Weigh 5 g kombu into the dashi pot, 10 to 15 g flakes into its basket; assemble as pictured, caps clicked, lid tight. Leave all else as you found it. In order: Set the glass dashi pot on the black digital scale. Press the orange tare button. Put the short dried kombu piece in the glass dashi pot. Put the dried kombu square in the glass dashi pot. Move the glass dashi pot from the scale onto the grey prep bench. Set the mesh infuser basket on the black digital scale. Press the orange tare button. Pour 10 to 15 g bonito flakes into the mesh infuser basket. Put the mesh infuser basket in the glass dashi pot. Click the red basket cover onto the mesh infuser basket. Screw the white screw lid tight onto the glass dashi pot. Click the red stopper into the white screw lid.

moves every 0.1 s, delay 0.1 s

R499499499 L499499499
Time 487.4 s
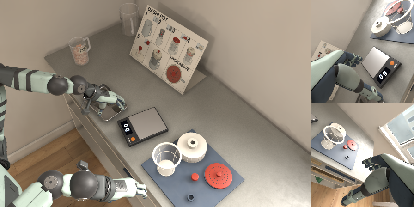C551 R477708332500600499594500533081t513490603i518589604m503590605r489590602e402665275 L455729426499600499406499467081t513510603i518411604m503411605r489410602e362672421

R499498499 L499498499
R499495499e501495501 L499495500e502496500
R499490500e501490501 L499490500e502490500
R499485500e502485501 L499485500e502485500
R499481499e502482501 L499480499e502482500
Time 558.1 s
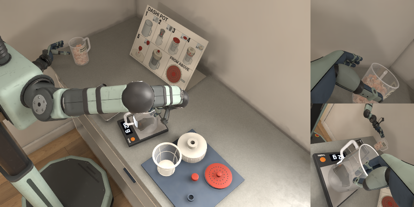C551 R497740431494600504421493561002t513531604i518548606m504545605r489548602e487647375 L380747544584519551552500414081t512511603i518411604m503410606r489410602e295725488

Rt503524488i499483493m500490496r501496499
Rt506537475i498475486m501485492r501493497
Rt507540469i498473484m502484491r501492497
Rm502484491
hold
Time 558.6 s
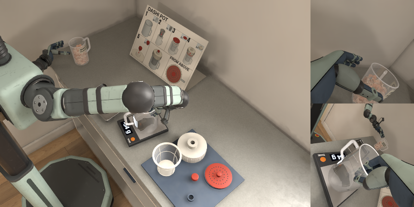C551 R497740431494600504421493561000t513535603i518545605m503543605r490546602e487647375 L380747544584519551552500414081t512511603i518411604m503410606r489410602e295725488

Rt507539470
Ri498473484r501493497
hold
R499498499
R500492499502501503500
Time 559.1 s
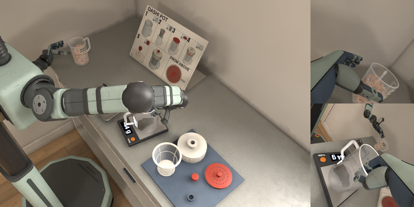C551 R497740431494600504421493560000t514535603i518545605m504543605r490546602e487647375 L380747544584519551552500414081t512511603i518411604m503410606r489410602e295725488

R500484499505501506500
R500478501507501508500
R498478504507502508500i498472482
R492482520505507505500
R487490536502512502500t504538471e502511495
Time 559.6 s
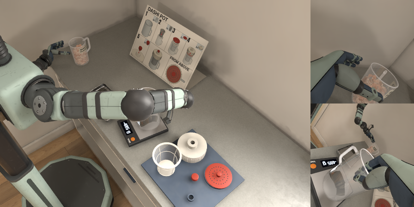C551 R497732433483598513424479562000t515535603i517546606m504542605r490543601e486648371 L380747544584519551552500414081t512511603i518411604m503410606r489410602e295725488

R484492545501515501500
R485494547501516501500
R484496548501517500500
R484499547501517500500
R485503545501516500500
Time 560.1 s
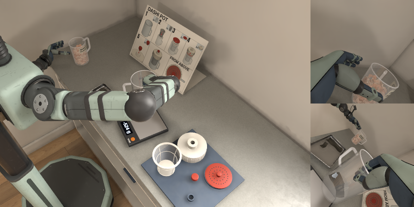C551 R489730457487598517445478580000t515535603i517546605m504542605r490543601e488652373 L380747544584519551552500414081t512511603i518411604m503410606r489410602e295726488

R486507541501515500500
R489510529502512500500
R493510516502508500500t503538471i498471482
R497506506
hold
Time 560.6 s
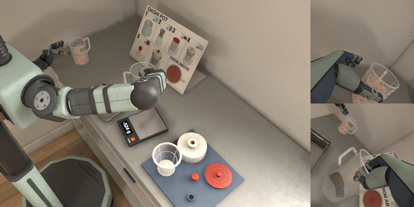C551 R484736473491598519462478590000t515535603i517546605m504542605r490543601e490654384 L380747544584519551552500414081t512511603i518411604m503410606r489410602e295726488

hold
hold
R497504499504501500500
R494511498507501500500t502538472
R492516497508500500500
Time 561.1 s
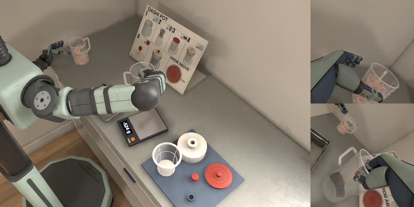C551 R484738473491597523463476590000t515535603i517546605m504542605r490543601e491655384 L380747544584519551552500414081t512511603i518411604m503410606r489410602e294726488

R493517497507500500500
R495513498505500500500
R497509499
R499505500
R499503499
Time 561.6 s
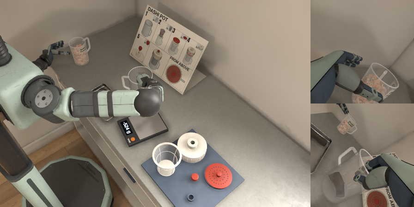C551 R482746473491595530463469588000t515535603i517546605m504542605r490543601e492662384 L380747544584519551552500414081t512511603i518411604m503410606r489410602e295726488

hold
R498501499
hold
hold
R498503499t500530482i498477488m501489493r500497499
Rt499511495i500492497m500496498r500499500
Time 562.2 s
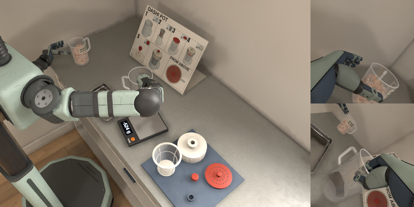C551 R482746473491595530463469587000t514535603i517546605m504542605r490544601e492663384 L380747544584519551552500414081t512511603i518411604m503410606r489410602e295726488

Rt500499500i500501500m501500500r500501500
Rm501501500
Rr500501500
Rt500500499i500500499m500501500r500501500
Rt500498500i500502500m500503500r500503500
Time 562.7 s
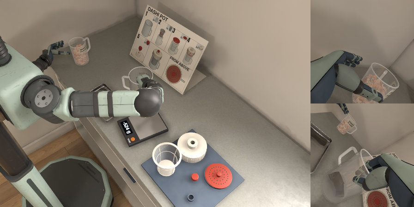C551 R482746473491595531463468587001t515532603i517548606m504544606r490545602e492663384 L380747544584519551552500414081t512511603i518411604m503410606r489410602e295726488

R499501499t499493500i500506499m500510499r500507500
Rt499488501i500511499m500512499r500510500
Rt499489501i500510500m500512500r500510501
Rt499494501i500505501r500508501
hold
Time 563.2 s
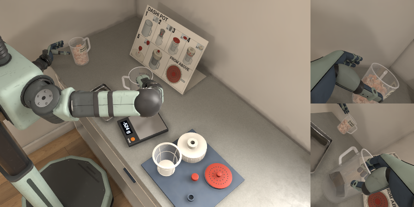C551 R482747473491595531463468587024t513521604i517559605m504557605r490556602e492663384 L380747544584519551552500414081t512511603i518411604m503410606r489410602e295726488

Ri500499500m500501500
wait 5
R499498499
R499489499
R499480499e498491491
R499471500e497489488
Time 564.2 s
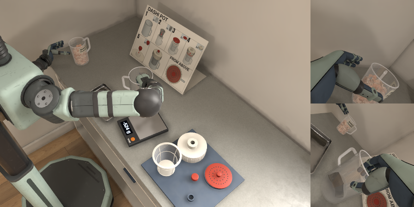C551 R482744473491595531463468587026t513520604i517558605m504559605r490559602e492662384 L380747544584519551552500414081t512511603i518411604m503410606r489410602e295726488

R500468497
R504475482501502500500
R508487465502505501500
R511495453503507501500
R512499448503508501500
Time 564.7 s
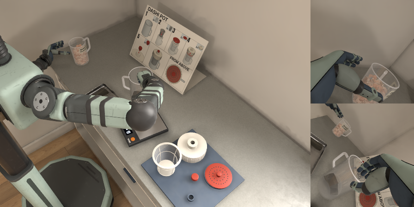C551 R484733464492594533468466588026t513520604i517558605m504559605r490559602e489659369 L380747544584519551552500414081t512511603i518411604m503410606r489410602e295726488

R510501451503507502500
R507501458503505502500e464571450
R507501460502505501500e462558464
R511502451501507501500e459544470
R513502443502508501500
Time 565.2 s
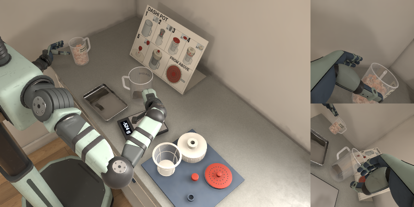C551 R490733440495592539479460589026t513520604i517558605m504559605r490559602e472687340 L380747544584519551552500414081t512511603i518411604m503410606r489410602e295725488

R514502439503509501500
R515502438503509501500
R516501439502509501500
R516501439502509501500e472500486
R515501439503509501500
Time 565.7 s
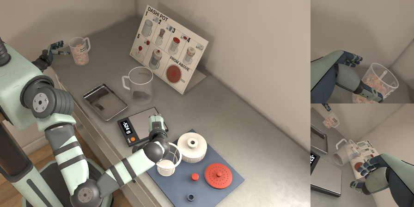C551 R498734409500589545494455589026t513520604i517558605m504559605r490559602e450698328 L380747543584519551552500414081t512511603i518411604m503410606r489410602e295726488

R515501439503509501500
R515500442503509501500
R513500446503508500500
R510500458502506500500
R506500473501504500500
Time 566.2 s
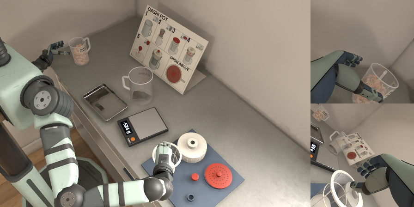C551 R506734379506586551509449585026t513520604i517558605m504559605r490559602e441694322 L380747543584519551552500414081t512511603i518411604m503410606r489410602e295726488

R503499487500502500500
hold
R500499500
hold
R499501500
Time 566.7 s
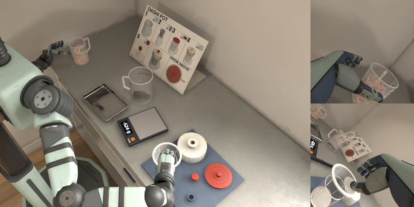C551 R507734374507586551511448585026t513520604i517558605m504559605r490559602e441691321 L380747544584519551552500414081t512511603i518411604m503410606r489410602e295726488

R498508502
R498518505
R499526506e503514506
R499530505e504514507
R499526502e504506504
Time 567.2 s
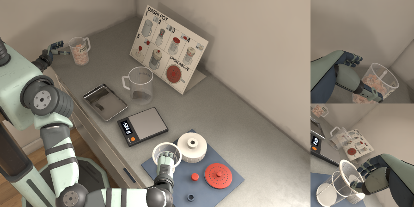C551 R507743375507586551511448585026t513520604i517558605m504559605r490559602e442694323 L380747543584519551552500414081t512511603i518411604m503410606r489410602e295726488

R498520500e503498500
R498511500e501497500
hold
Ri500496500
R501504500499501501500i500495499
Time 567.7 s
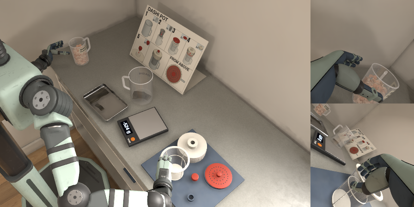C551 R506749376507585552510448585028t513520604i518562606m504559605r490559602e443695323 L379747543584519551552500414081t512511603i518411604m503410606r489410602e295725488

Ri500494499
R501503500i499493499
R501496500i499492499
R501486500
R507476497
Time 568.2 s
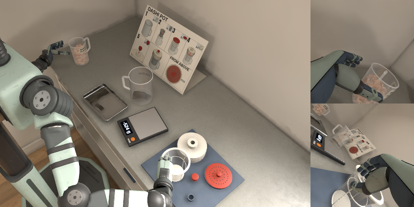C551 R507748375506585552512448585025t513520604i518557605m504559605r490559602e443695323 L380747543584519551552500414081t512511603i518411604m503410606r489410602e295726488

R513470493i500502500
R516475491i500503501
R516483491i500503501
R511491494
Ri500501500
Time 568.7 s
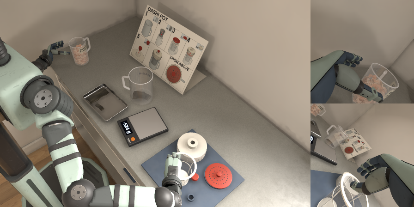C551 R514737372506586551512448585026t513520604i517558605m504559605r490559602e448688323 L380747544584519551552500414081t512511603i518411604m503410606r489410602e295726488

hold
hold
hold
R505500493
R511502485500500499500
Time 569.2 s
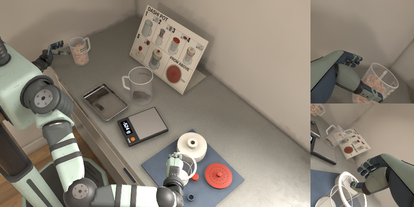C551 R515737371506586551512448585026t513520604i518559605m504559605r490559602e449687324 L380747543584519551552500414081t512511603i518411604m503410606r489410602e295726488

R514509482e518486507
R513516484e517490508
R507521490499500500500e512499507
R501523497
R499520500
